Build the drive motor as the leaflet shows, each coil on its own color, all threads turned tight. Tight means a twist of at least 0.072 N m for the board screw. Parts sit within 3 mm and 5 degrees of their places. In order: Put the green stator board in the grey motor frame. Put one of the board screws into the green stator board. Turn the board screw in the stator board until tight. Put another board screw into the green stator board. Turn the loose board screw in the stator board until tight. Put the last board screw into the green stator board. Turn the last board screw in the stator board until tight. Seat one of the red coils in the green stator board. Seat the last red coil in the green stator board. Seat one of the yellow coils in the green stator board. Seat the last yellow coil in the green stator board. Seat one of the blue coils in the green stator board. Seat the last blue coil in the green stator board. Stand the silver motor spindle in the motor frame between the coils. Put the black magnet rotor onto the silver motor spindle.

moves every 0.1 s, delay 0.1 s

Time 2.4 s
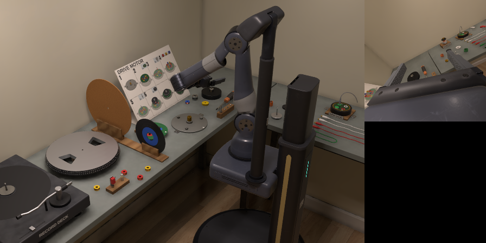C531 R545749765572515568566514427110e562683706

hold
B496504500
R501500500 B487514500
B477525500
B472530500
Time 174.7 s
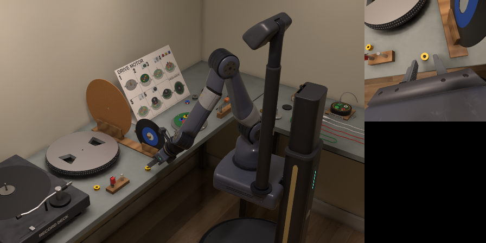C531 R473808668443575535552500585042e544691666

R490514505
R491512505
R493510506
hold
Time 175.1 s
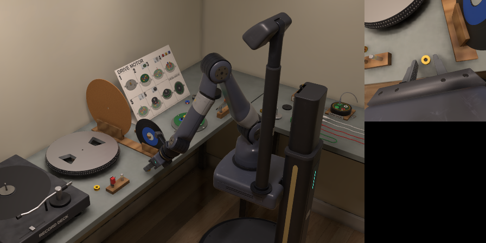C531 R469814670443575535553500585042e537695664

R499501501
hold
R501499500500500500475
R501499501
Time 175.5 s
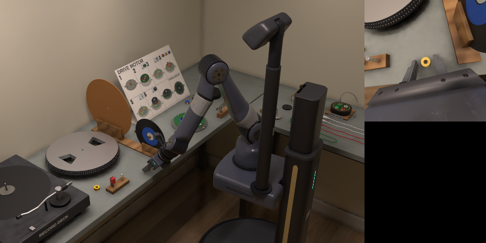C531 R467816671443575535553500585042e535696664

hold
hold
hold
hold
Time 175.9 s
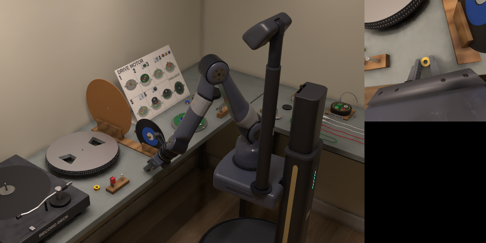C531 R468816671443575535553500585024e535696664

R501500500500500500492
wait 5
R500493501
R503487501
R514483504500502500500
R527484508499504499500
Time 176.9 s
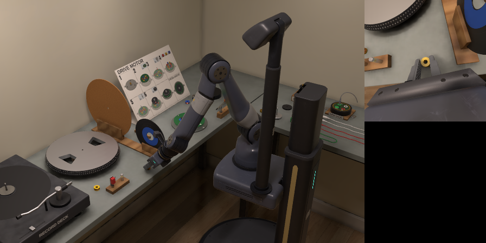C531 R468813671443575535553500585024e538694665

R540490515498506498500
R547497522498509497500
R545499530498511497500
R542498538498512497500
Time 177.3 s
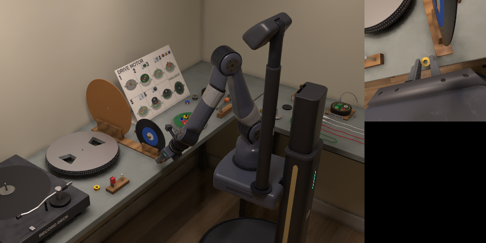C531 R483809676448577538560501580024e549688669

R534497545499513498500
R527496550499514498500
R519495552499514498500
R513494554500513499500
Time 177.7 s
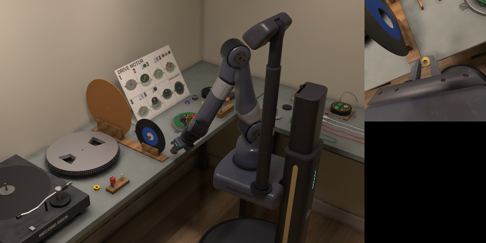C531 R498808694459579544574500568024e557684677

R510494555500512500500
R511494556501511500500
R512493555502510501500
R513493554502509501500
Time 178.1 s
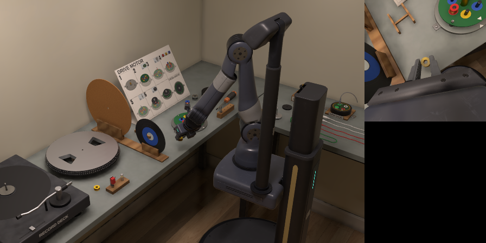C531 R503805717468580550584500554024e561683685

R515493554502507501500
R517493554503505501500
R519493553504504501500
R520494551505502502500
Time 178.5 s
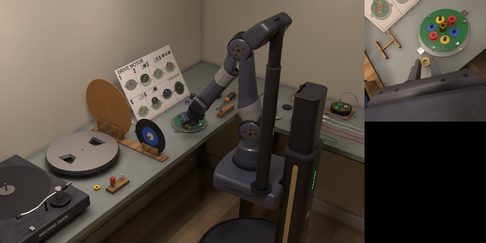C531 R510803740472578555589501545024e564683691

R518499541504501502500
R514505529503500501500
R507510517
R502512507
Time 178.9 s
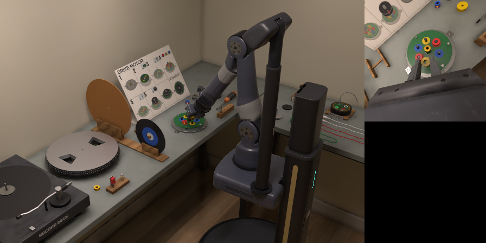C531 R517803757471575560590500543024e564684697

R500508501
hold
R500500500
hold
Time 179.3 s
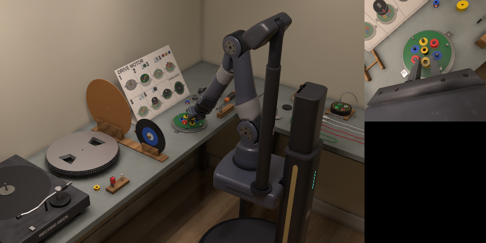C531 R518806759471575560590500543024e561685701

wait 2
R501501500
R501502500
R501504500
R500505500
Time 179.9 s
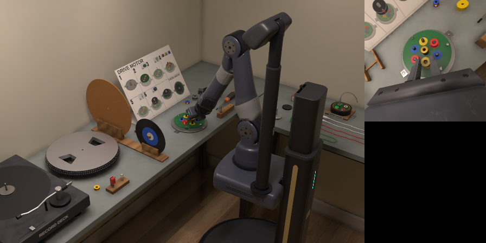C531 R518807759471575560590500543024e560685701

R500505500
R500504500
R500505500501500501500
R500505500
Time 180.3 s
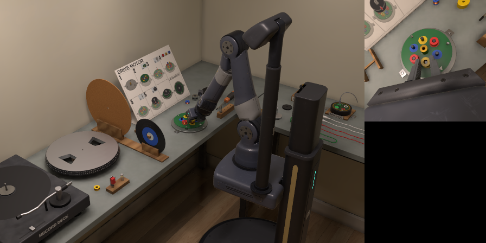C531 R518808759471575560590500543024e558686703

R500505500500500500500
R500504500
R500503500
hold
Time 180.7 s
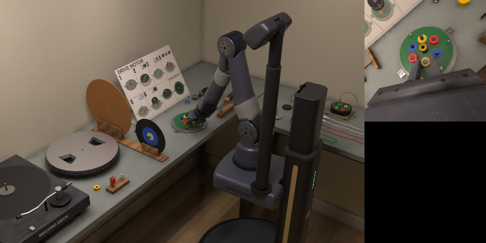C531 R518811759471574561590500543024e556687705

hold
R500500500500500500500
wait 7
R500500500500500500510
R500500500500500500505
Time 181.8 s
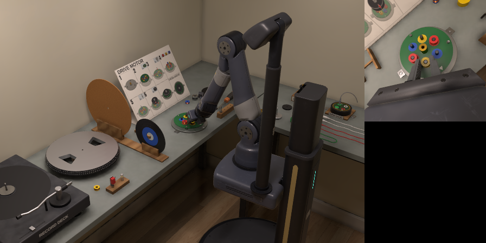C531 R518811759471574561590500543024e556687705

hold
hold
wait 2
R501494500
R501488498499500500500
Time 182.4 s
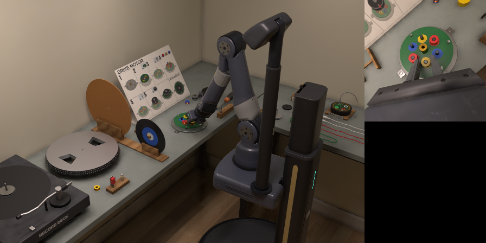C531 R518811759471574561590500543029e555688705

R498480491
R495473483499500499509
R492472473
R489474465498500499500
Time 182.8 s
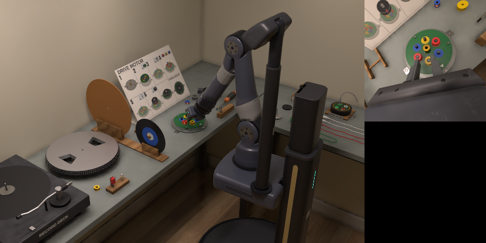C531 R517803755472575560590500543031e564684696

R487477460
R486477457497500499500
R485477455497501499500
R484476453497501499500
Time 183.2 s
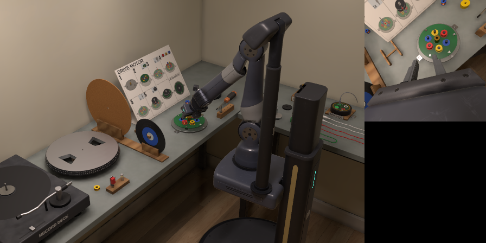C531 R511792739472576559590500543038e576681685

R483477454497500499500
R482478455497500499500
R480479455497501499500
R479481456497501498500
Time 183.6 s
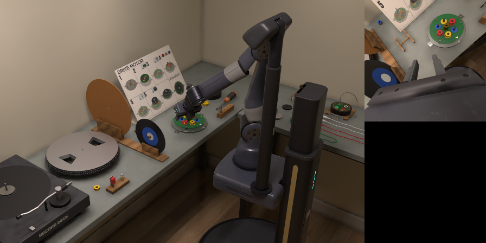C531 R503782718474579556591500542038e584681683

R476483455496501498500
R474485455496501499500
R471490457497501499500
R467496458497502499500
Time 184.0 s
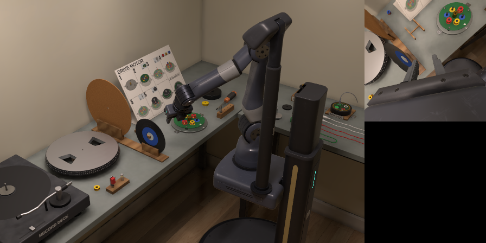C531 R495775701476581553591500542038e578681683

R464505463497502499500
R460512467496502499500
R459515470497502499500
R459517471497502499500
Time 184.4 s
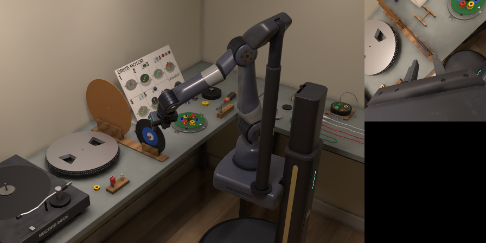C531 R478775682479585549592500539038e560684676

R458518470497502499500
R459517471497501500500
R459516471498501500500
R459516471498501500500
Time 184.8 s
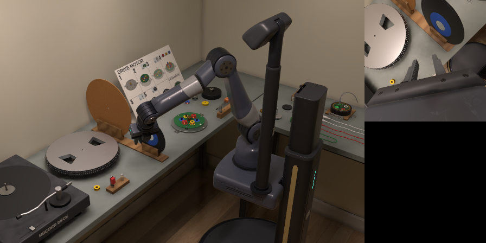C531 R460783668482587546593499536038e540692668

R458517471498501500500
R459516472498501500500
R459516471498501500500
R459517470498501500500
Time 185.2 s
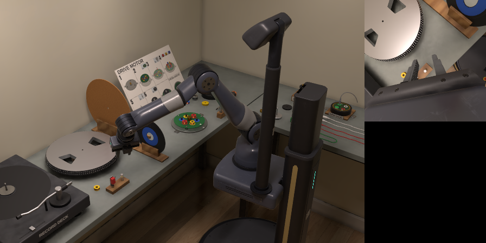C531 R442790655484588544594499535038e524706659

R461516472498501500500
R462514473498501500500
R468515477
R479517485499500501500
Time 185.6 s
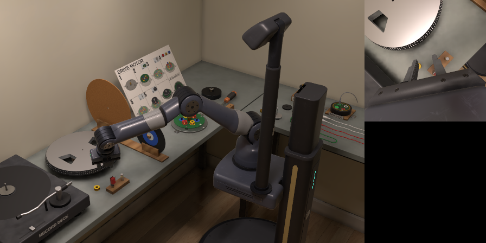C531 R424797643486590542594499533038e509727651

R489515493
R496514498
R500510500
hold
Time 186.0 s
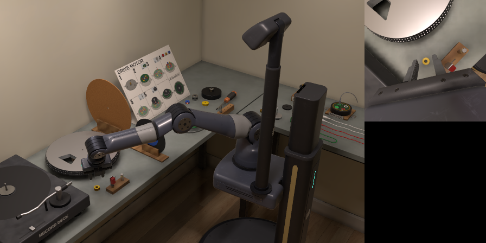C531 R418803638486590542594499533038e503740648

R501500501
hold
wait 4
R501498500
hold
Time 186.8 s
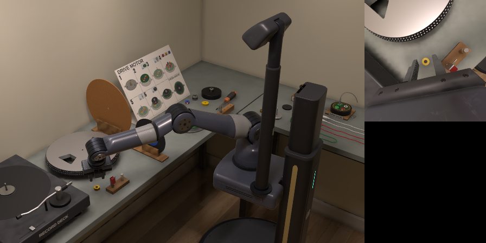C531 R418806639486590542594500533038e503740648

hold
hold
R500504500
R499509500
R498513499
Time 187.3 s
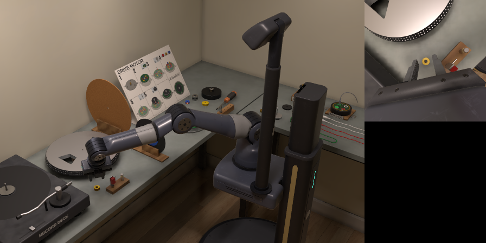C531 R418806638485590542594500533038e503741648

R499514499
R500514499
R501513500
R501511500
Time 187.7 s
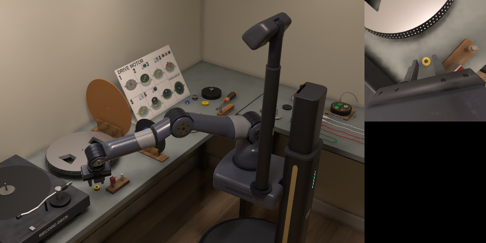C531 R417812638486590542594500533038e502745648

R501508501
R501505501
hold
hold
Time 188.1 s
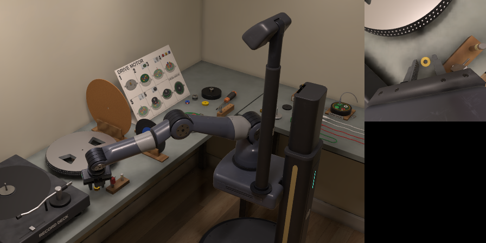C531 R417816638486590542594500533038e501746647

R501499500499500500479
hold
R501499501500500500500
hold
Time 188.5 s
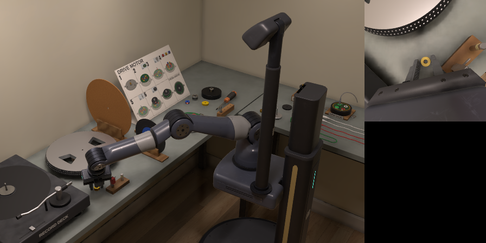C531 R417816638486590541594500533026e501746648

hold
hold
R501499500500500500492
hold
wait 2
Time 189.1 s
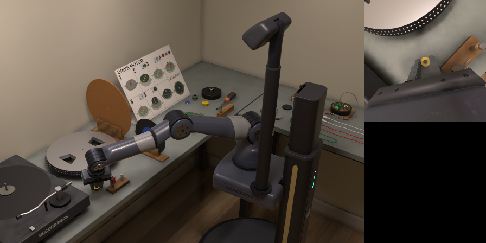C531 R417816638486590541594500533024e501747647

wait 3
R501493501
R501486501
R501478501
R502474501
R505471507
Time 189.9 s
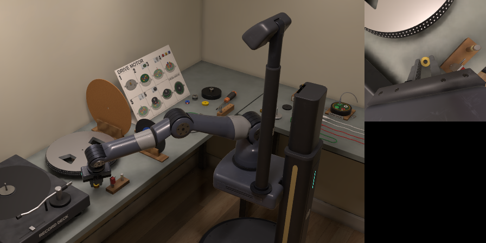C531 R417811638486590541594500533024e502745648

R509469516500501500500
R515470529500502500500
R520475538501503500500
R523476544501503500500
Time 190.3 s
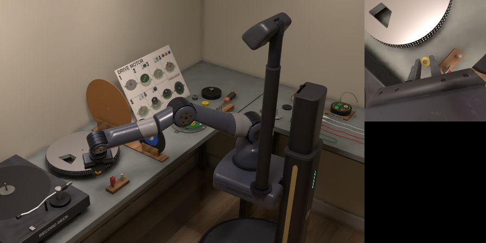C531 R420799644486590541595500532024e506732652

R524477545500503500500
R524477544500503500500
R524477543501503500500
R524476544501503500500
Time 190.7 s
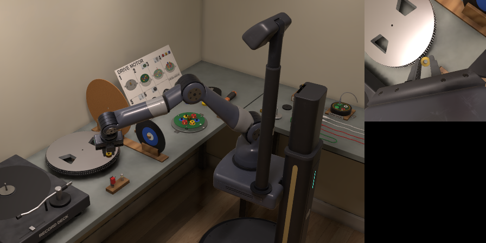C531 R430790663487590542596500528024e515713662

R524477545501503500500
R524478544501504500500
R524478544500504500500
R524478544500504500500
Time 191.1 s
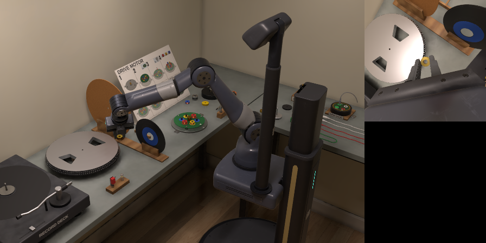C531 R440780682489589544597501523024e525701672

R524479543501504499500
R525480543501505499500
R527483544501506500500
R529492543501506500500
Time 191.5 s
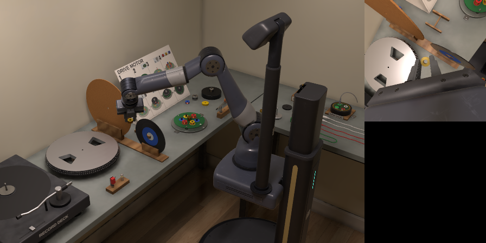C531 R450772701492589545599500517024e535694680

R532501544501506500500
R533509542500506500500
R533513540500506500500
R533516539500505500500
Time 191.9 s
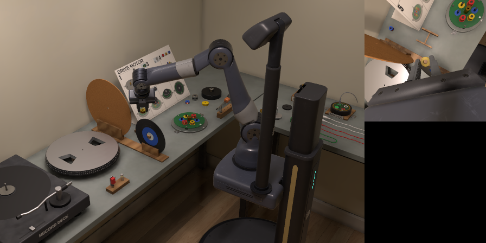C531 R463771719496589546600500508024e544689686

R533518539500504500500
R533518539500504500500
R532518538500504500500
R533519538500504500500
